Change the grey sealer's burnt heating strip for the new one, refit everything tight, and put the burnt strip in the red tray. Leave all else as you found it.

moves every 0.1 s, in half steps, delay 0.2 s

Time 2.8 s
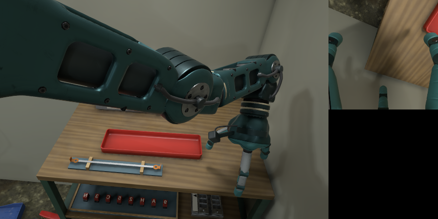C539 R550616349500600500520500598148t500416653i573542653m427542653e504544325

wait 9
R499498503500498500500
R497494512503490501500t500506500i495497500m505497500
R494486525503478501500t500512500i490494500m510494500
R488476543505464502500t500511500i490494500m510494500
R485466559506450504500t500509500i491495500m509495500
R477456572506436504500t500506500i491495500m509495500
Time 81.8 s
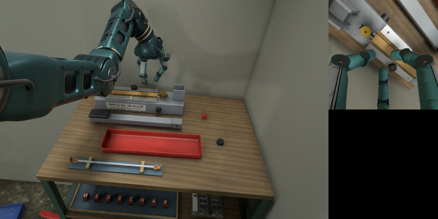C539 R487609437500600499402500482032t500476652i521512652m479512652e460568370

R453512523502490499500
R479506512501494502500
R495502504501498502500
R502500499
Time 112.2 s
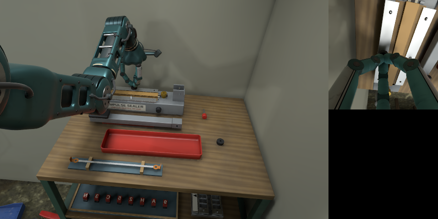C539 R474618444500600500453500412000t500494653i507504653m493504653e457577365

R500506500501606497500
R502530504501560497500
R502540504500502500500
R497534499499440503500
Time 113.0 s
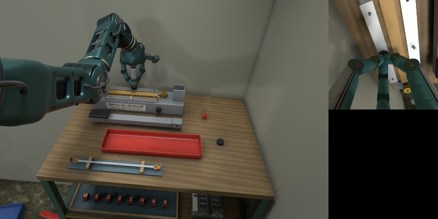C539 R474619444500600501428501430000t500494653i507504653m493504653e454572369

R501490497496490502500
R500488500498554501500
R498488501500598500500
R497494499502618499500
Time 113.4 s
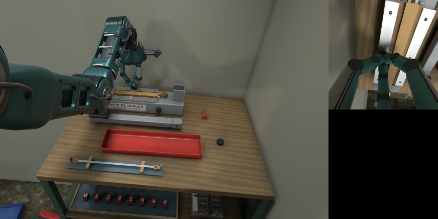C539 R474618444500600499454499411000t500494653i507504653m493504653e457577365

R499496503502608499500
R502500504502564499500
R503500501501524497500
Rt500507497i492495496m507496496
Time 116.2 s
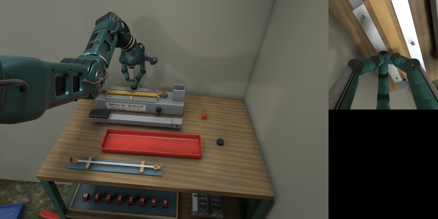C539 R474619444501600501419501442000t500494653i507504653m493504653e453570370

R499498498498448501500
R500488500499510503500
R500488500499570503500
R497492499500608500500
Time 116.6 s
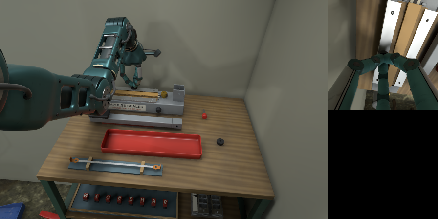C539 R474618444500600500460500408000t500494653i507504653m493504653e457578364

R496494500502620499500
R499508503501598497500
R502534504499550498500
R501540502500488500500
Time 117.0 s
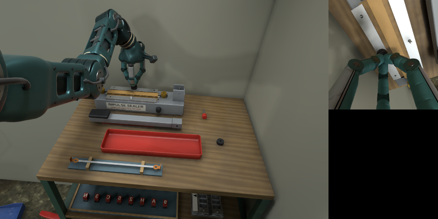C539 R473617443500600500409500459000t500494653i507504653m493504653e453570370

R499534498499426503500t500506497i492496496m507496496
R499534498496388502500t500507497i491495496m508495496
R499534498496376500500
R499520498497400499500
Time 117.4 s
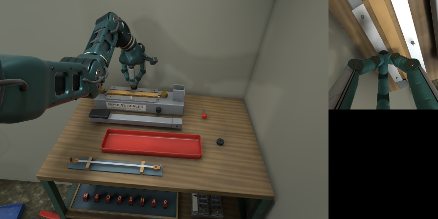C539 R474619444500600501419501442000t500495653i507504653m493504653e453569370

R501498497498448501500
R502488499499510503500
R500488500501570502500i491495495
R497492499500608500500
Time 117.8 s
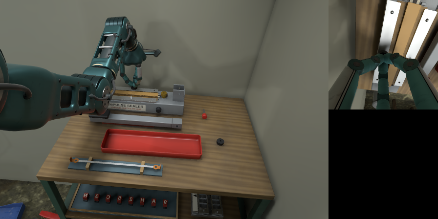C539 R474618444500600499460499408000t500494654i507504653m493504653e457577365

R496496502502620499500i492495495
R499510503501596497500
R502534504501550497500
R501540502500488500500
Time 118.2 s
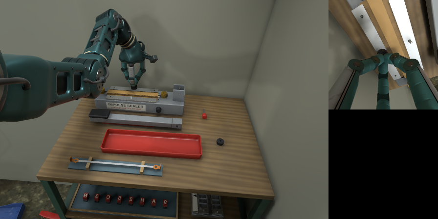C539 R473617444500600500409500459000t500494654i507504653m493504653e453570370

R499534498499428503500i491495495
R499534498496390502500
R499534498496376500500
R499522498497400499500
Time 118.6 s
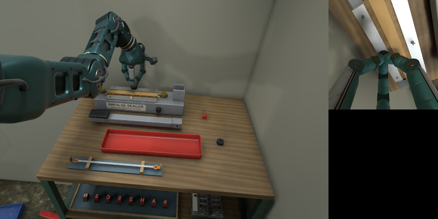C539 R474619444500600501418501442000t500495653i507504653m493504653e453569370

R501498497498446501500
R501488497498508501500
R500488500501570502500
R498492501500608500500
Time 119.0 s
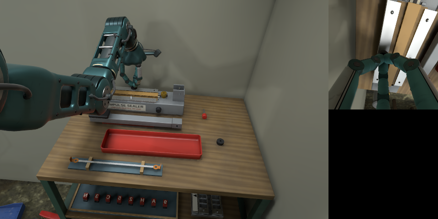C539 R474618444500600499460499408000t500494654i507504653m493504653e457577365

R496494502502622499500
R499510503502598499500
R501534502501548497500
R503540501500486500500
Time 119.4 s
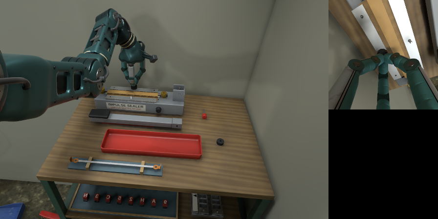C539 R473617444500600500408500460000t500494654i507504653m493504653e453570370

R499534498498428501500t500506497i492496496m507496496
R499534498496390502500t500507496i491495495m508495495
R499534498496376500500
R500520500498400501500t500508497
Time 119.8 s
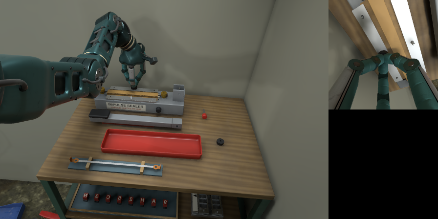C539 R474619444500600501419501442000t500494653i507504653m493504653e453569370

R501498497498446501500t500508497
R500488500498508501500t500507497
R500488500500570500500
R498492501502608499500
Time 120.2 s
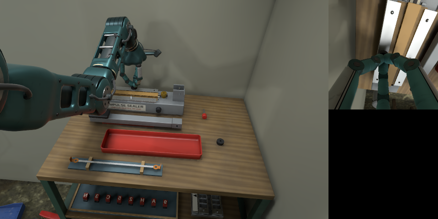C539 R474618443500600499460499408000t500494654i507504653m493504653e457577365

R498494501502622499500
R499508503502598499500
R501534502502550499500
R500542500500486500500
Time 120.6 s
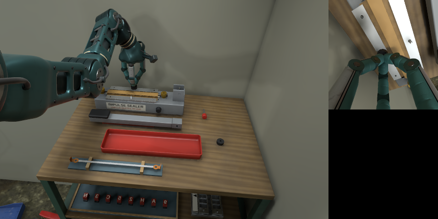C539 R474617444500600500408500460000t500494653i507504653m493504653e453570370

R497534499498426501500i492496496m507496496
R499534498496390502500i491495496m508495496
R499534498496376500500
R499520498497400499500
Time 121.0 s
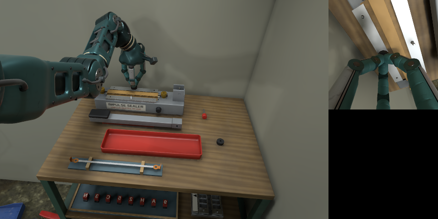C539 R474619444500600501419501442000t500495653i507504653m493504653e453569370

R501498497498448501500
R502488499499510503500
R501488502501570502500i491495495
R498492501500608500500
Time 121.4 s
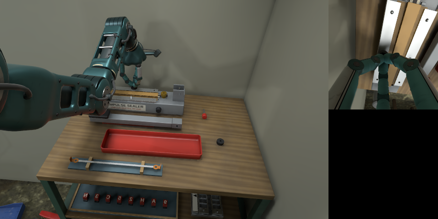C539 R474618444500600499460500408000t500494653i507504653m493504653e457577365

R496494500500620500500
R499496503501596497500
R502498504501550497500
hold
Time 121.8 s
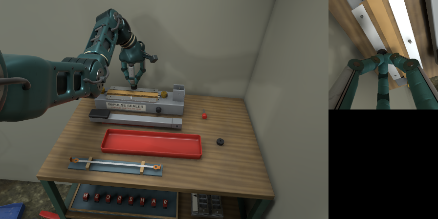C539 R473617443499600500409499459000t500494653i507504653m493504653e454570370

R500500500500502500500t500505497i494497497m505497497
hold
Ri495497497
R500512500
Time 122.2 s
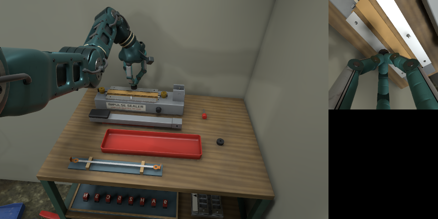C539 R474617444500600500404500472000t500493653i507504653m493504653e453565373

R500536500
R500542500500476500500t500505497
R499534498498432501500t500506497i493496496m507496496
R499534498496396502500t500507497i492495496m508495496
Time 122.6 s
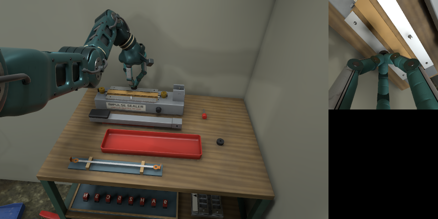C539 R474619444501600500405501470000t500494653i507504653m493504653e452565373

R499534498496380502500
R499522498498398501500t500509497i491495496
R501500497498442501500t500507497
R501488497498502501500
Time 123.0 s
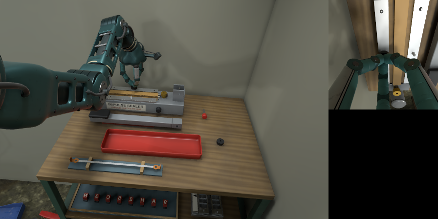C539 R474619444500600501448501415000t500494653i507504652m493504652e456575366

R500488500498566501500
R497490499500606500500t500508496
R497494499500620500500
R500508500502602499500
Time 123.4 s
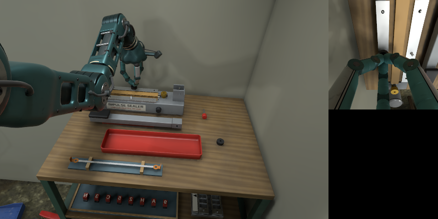C539 R474617444500600499435499424000t500494653i507504653m493504653e456576366

R502532504501556497500
R501542502499496498500
R497534499498436501500t500509496
R497534499496396502500t500507496
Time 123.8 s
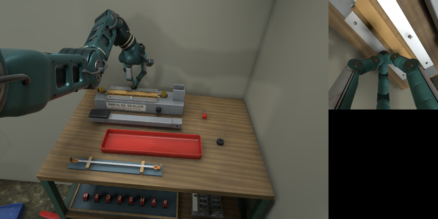C539 R474619444501600501404501471000t500494653i507504653m493504653e453565373

R499534498496380502500
R499524498498394501500
R501502497498438501500
R499488498497494499500
